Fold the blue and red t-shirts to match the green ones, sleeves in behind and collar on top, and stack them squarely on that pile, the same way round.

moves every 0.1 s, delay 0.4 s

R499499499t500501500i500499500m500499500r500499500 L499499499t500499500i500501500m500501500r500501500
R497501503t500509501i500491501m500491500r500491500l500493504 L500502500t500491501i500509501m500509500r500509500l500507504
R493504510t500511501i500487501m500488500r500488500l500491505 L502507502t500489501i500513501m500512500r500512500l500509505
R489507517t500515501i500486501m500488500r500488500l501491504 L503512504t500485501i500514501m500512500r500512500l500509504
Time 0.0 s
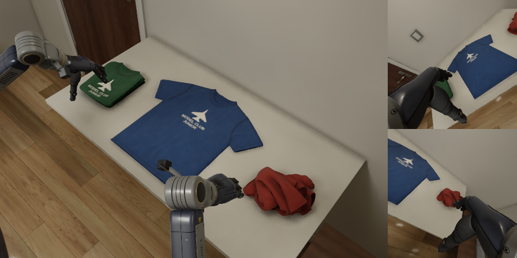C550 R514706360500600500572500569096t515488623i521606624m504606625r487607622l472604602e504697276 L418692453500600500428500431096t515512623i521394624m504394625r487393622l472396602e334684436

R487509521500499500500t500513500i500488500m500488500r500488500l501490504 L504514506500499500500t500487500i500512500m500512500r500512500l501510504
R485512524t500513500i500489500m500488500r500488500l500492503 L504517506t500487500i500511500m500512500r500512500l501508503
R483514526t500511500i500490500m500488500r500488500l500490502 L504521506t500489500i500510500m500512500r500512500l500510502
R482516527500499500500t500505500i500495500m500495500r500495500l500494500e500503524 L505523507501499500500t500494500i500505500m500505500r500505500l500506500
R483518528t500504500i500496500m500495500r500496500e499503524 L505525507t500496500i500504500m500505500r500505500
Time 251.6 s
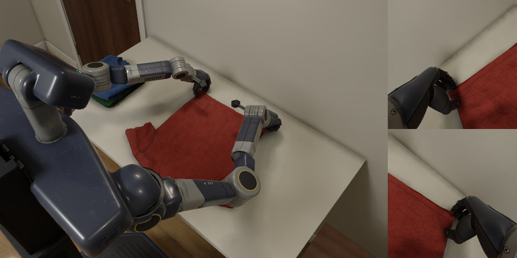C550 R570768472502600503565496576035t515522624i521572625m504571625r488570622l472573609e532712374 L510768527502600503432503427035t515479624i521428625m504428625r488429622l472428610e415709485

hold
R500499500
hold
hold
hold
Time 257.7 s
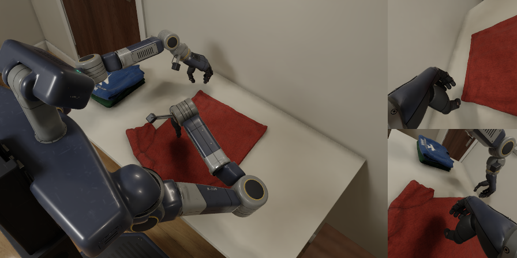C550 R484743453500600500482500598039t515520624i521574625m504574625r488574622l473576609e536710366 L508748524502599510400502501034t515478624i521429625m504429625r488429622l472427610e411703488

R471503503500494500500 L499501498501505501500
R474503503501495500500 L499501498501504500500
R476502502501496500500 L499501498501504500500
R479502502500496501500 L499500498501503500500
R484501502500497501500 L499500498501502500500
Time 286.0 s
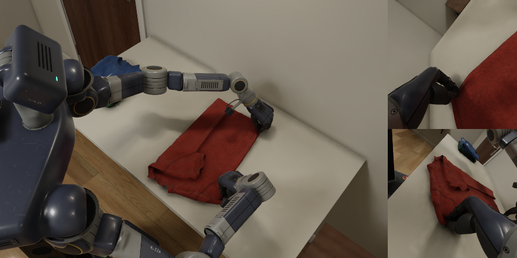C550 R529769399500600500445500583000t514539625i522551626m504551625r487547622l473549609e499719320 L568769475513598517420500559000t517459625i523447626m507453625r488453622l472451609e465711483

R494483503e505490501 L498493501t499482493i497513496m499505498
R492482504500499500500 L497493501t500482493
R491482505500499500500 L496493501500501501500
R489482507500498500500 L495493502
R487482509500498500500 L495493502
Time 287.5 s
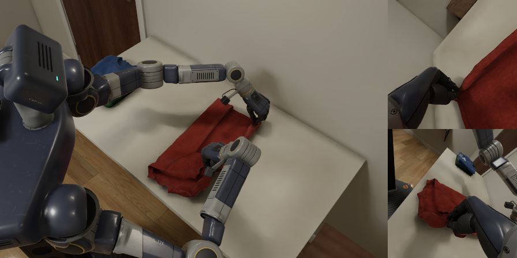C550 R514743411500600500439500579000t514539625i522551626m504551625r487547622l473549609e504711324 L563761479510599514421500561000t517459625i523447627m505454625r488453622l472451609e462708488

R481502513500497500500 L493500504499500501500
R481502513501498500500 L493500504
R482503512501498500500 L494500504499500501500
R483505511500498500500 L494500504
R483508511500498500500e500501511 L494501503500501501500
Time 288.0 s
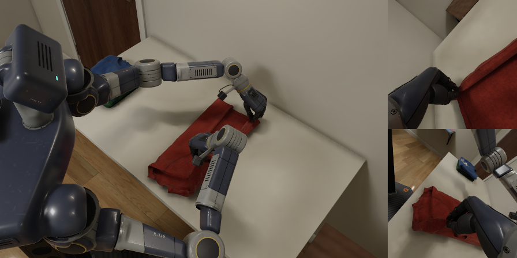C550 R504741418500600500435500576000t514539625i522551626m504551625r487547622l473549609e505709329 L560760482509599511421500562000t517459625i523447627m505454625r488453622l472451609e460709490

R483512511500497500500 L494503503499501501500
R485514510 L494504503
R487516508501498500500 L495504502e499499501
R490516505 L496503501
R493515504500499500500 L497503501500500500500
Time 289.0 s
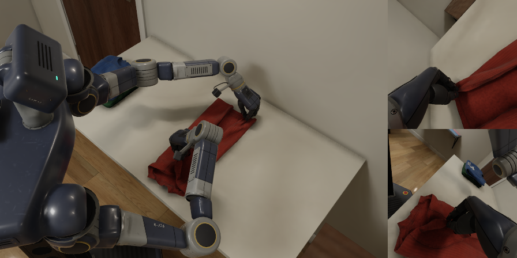C550 R489753431500600500429500571000t514539625i522551626m504551625r487547622l473549609e502715339 L555763487507599509422500562000t517459625i523447627m505454625r488453622l472451609e456710492

R498509499500499500500 L499502498
R499506499 L499501499
hold
hold
hold
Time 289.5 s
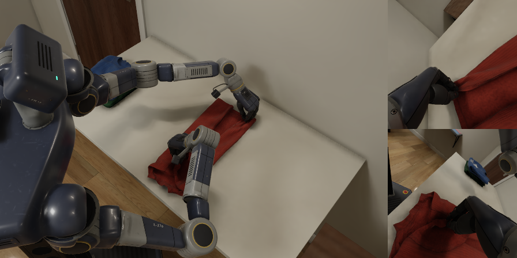C550 R487761432500600500429500571000t514539625i522551626m504551625r487547622l473549609e500719340 L555766487507599508422500563000t517459625i523447627m505454625r488453622l472451609e457711491

hold
hold
R500499498
hold
hold
R499499499
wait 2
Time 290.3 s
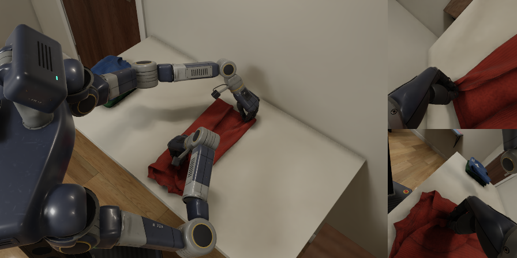C550 R487762432500600500429500570000t514539625i522551626m504551625r487547622l473549609e500719340 L555767487507599508422500563000t517459625i523447627m505454625r488453622l472451609e457711491

R499500499 L497499500
R499501499 L495499501
R498502499 L494500501
R498502500e501498500 L494500501
R499502500 L495500502
R499501499 L495500502
hold
R499500499
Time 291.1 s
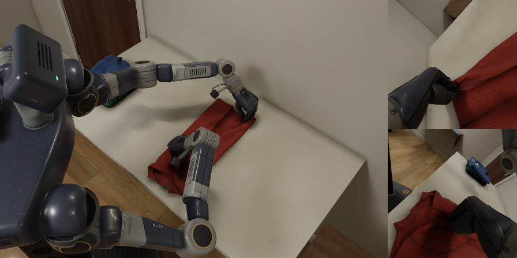C550 R487763432500600500429500570000t514539625i522551626m504551625r487547622l473549609e500720340 L553767488507599508422500563000t517459625i523447627m505454625r488453622l472451609e455712492

Ri497478490 L499499499
hold
hold
R498499500t505535482i498481491m501492495r500501500l499502500 Lt500484494i497511496m500502498r500499500l500499500
Rt503518492i499495497m500503499r500508500l499507501 L498499500t499495497i498502498m499494500r499492501l498492501
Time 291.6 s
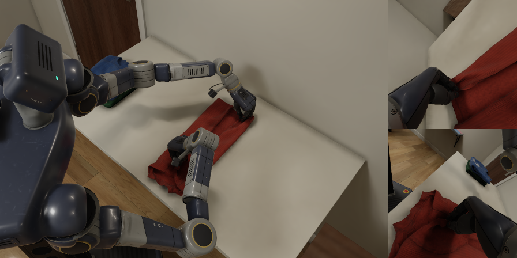C550 R487764432500600500429500570000t514539625i522551626m504551625r487547622l473549609e500719340 L552767489507599508422500563000t517459625i523447627m505454625r488453622l472451609e454713493

R497500500t502494499i500512500m500511500r500517500l498516501 L497499500t498509499i499491499m499486500r499485501l499484501
R497500501t501482500i500518500m500515501r499520500l500522500 L497499500t498515500i499487500m500483501r500482500l500483500
R497500501t502479500i500519499m501515500r500515500 L497500500t498517500i499485499m500486499
R498500500t500486500i500512499m500512500r500509500 L497500501t499510500i499492499m500490500r501493499l501494499
R497500500t500496500i500504500m500506500 Lt500503500i500498499l501496500
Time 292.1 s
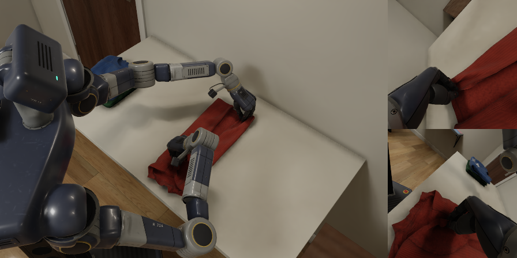C550 R487764432500600500429500570000t514540625i521552626m504552625r487549622l472551609e500719340 L552767489507599508422500563000t517458625i522446627m504453625r488451622l472449609e454713493

R497500501 L498499500i500501500
R497499501i500499500 L498499500l500499500
R497499500i500499500 L497499500
R497500500 L497499500
R497500501 L498500500
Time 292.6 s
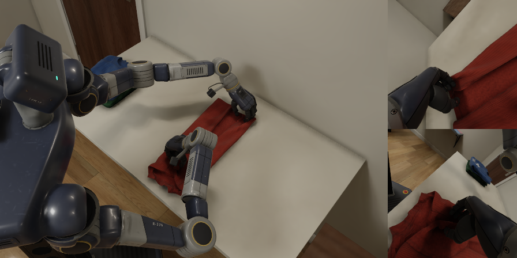C550 R485764433500600500429500570035t515522624i521572625m504571625r487571622l472573609e500719341 L551767490507599508422500563027t515474624i521432625m504433625r488433622l472431609e453713493

L498500500
R498499500
R498500500 L498499499
hold
hold
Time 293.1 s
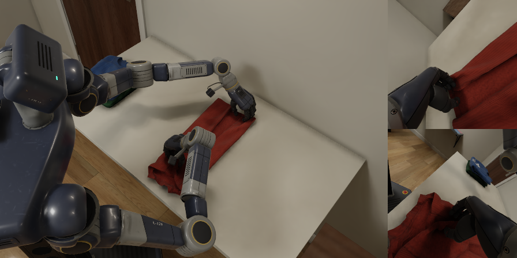C550 R484764434500600500429500570034t515522625i521571626m504572625r487571622l472573609e500720342 L550768491507599508422500563026t515474624i521432625m504432625r488433621l472430609e452713494

hold
R497499501 L498498500
R495499502 L496498502
R493498504 L494499503
R492498504 L493499503
R492499504 L494498503
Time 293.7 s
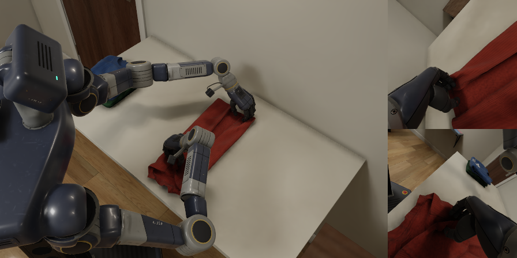C550 R484764435500600500429500570034t515522625i521571626m504572625r487571622l472573609e500720342 L549768491507599508422500563027t515474624i521432625m504432625r488433621l472430609e451714494

R493499504 L494498503
R493499504 L494499502
R494499503 L495499502
R496499501
hold
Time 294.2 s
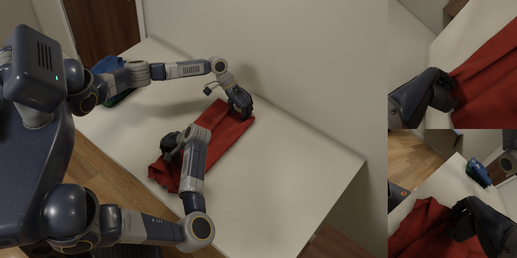C550 R480764437500600500429500570034t515522625i521571626m504572625r487571622l472573609e499720345 L547768493507599508422500563027t515474624i521432625m504432625r488433621l472430609e449714495

hold
R500493499 L499493499
R499487499 L499486499
R499482499e505490501 L499481499e501489505
R499479499e506488502 L498478499
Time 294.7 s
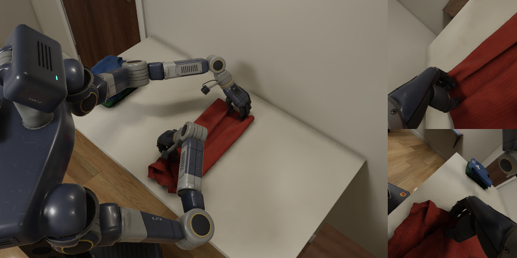C550 R478764439500600500429500570034t515522625i521571626m504572625r487571622l472573609e499720347 L545768494507599508422500563027t515474624i521432625m504432625r488433621l472430609e448715496

R500478497e505489501 L497477499
R501478496 L496478497
R503478494 L493478497
R504479493 L490479497
R503483492 L490482498
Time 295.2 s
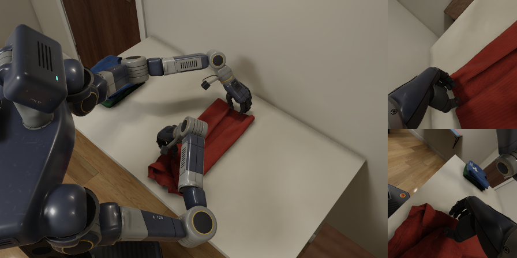C550 R478756439500600500429500570034t515522625i521571626m504572625r487571622l472573609e501716347 L545760494507599509422500563026t515474624i521432625m504432625r488433621l472430609e447711498

R503487493 L491486498
R501493496 L495491498
hold
hold
hold
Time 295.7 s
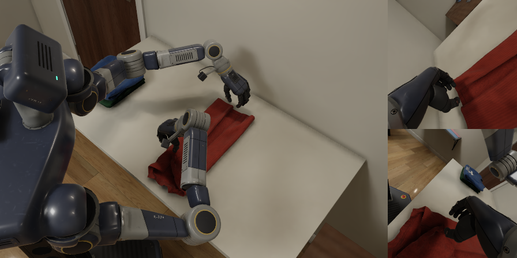C550 R480745436500600500429500570034t515522625i521571626m504572625r487571622l472573609e503711345 L541749494507599509422500563026t515474624i521432625m504432625r488433621l472430609e444707501

R501500496500503500500t500497500i500503500m500503500r501504500l501504500 L497499494499499500500t500504500i500496500m500496500r500495500l500495500
R503500492500506500500 L494499489t500507500i500494500m500494500r500493500l500493500
R503500490501507500500m500502500 L492499487500498500500i500494500
R503500490501508500500e501501485 L492499486500498501500m500497500
R505500489500509500500 L491499484500498501500
